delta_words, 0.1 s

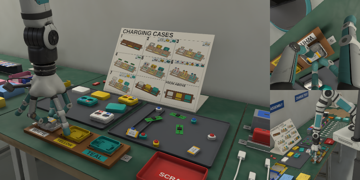R -255 337 641, -2 100 1, 50 0 87, 20, tips 0 -18 133, 104 -34 136, 11 14 132, -10 14 133, -106 -35 135. Base. Camera 370, 1 35 94, 100 -2 0

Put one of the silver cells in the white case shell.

R right 1 down 9 away 1 tipaway 0 close 3t500502498i504498496m500499500r501498499l500500500 B500500500
